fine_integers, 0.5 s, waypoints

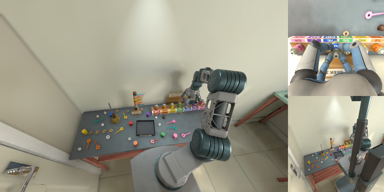R 468 -345 119, 0 1 -100, 77 64 0, 27, tips 0 -23 157, 23 0 157, 0 23 157, -23 0 157. Base. Camera 18 144 787, 66 -16 -73, -23 -97 0
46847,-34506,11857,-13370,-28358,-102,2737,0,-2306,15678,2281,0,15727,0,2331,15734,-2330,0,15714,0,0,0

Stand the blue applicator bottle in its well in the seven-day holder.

48785,-37240,10995,-13430,-28410,-24,1222,0,-1600,15375,984,0,15129,-100,937,15039,-1031,-100,15115,0,0,1
